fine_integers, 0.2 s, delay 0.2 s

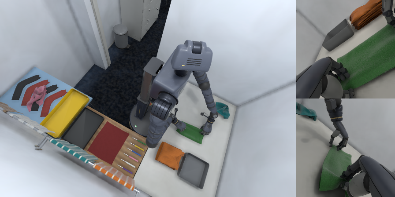R 345 -54 825, 34 3 -94, 94 6 34, 1, tips 13 37 124, 22 53 126, 4 53 128, -13 47 122, -28 49 110. L 539 31 800, 4 -16 -99, -24 96 -16, 28, tips 15 -22 125, 21 -65 126, 4 -65 126, -13 -62 122, -28 -65 109. Base. Camera 48 -497 2085, -10 38 -92, 85 51 12
34475,-5370,82531,19687,21023,3770,59,1287,3741,12377,2184,5268,12630,412,5333,12842,-1309,4749,12201,-2760,4907,10967,53865,3053,79950,-3756,30912,-2517,2838,1546,-2175,12498,2141,-6490,12568,401,-6535,12567,-1270,-6207,12210,-2791,-6531,10896,0,0,0

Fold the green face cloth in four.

34575,-5396,82490,19706,21021,3764,0,2263,8159,9644,1790,2465,11130,549,3428,11748,-1298,4703,12180,-2754,4946,10964,53800,2524,79477,-3621,30795,-3412,905,1540,-3251,12415,2144,-5445,12486,402,-5628,12469,-1272,-5217,12188,-2800,-5704,10898,-4,0,0
